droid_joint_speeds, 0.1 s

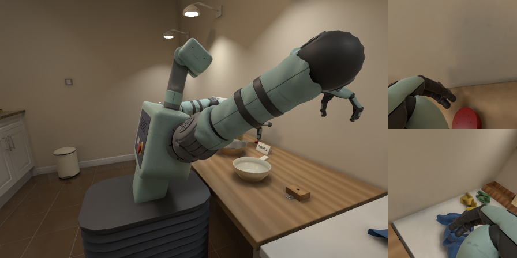R joints 150 83 -109 111 -136 119 -95, 542 -306 1102, 32 11 -94, 32 -95 0, 60, tips 12 3 104, 18 75 106, 3 75 105. L joints 106 40 -104 46 -125 76 -118, 756 272 828, 0 0 -100, -70 -71 0, 57, tips 13 -4 104, 18 -75 106, 4 -74 105. Torso joints 140. Base. Camera -73 -658 1210, 35 90 -25, 93 -37 -2

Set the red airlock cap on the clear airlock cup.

[0.00, 0.00, 0.00, 0.00, 0.00, 0.00, 0.00, 0.25, 0.000, 0.000, 0.000, 0.000, 0.000, 0.000, 0.000, 0.000, 0.000, -0.09, -0.07, 0.00, -0.10, 0.00, -0.04, 0.04, 0.37, 0.000, 0.000, 0.000, 0.000, 0.000, 0.000, 0.000, 0.014, 0.000, 0.000, 0.000, 0.000, 0.00]
